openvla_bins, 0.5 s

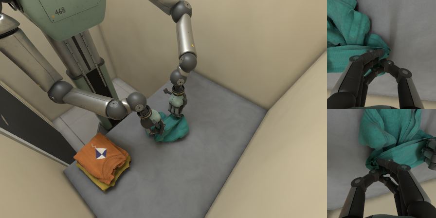R -26 105 774, 33 57 75, 70 -69 21, 0, tips 0 -5 144, 23 -1 144, 0 12 150, -23 -6 144. L 80 23 865, 5 70 71, 73 -51 45, 0, tips 0 5 145, 23 -5 145, 0 -12 149, -23 3 144. Base. Camera 785, -2 -57 -82

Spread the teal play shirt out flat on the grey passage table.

135 127 107 115 135 123 0 128 128 128 128 128 128 128 128 128 128 128 128 140 116 105 112 134 117 0 128 128 128 128 128 128 128 128 128 128 128 128 128 128 128
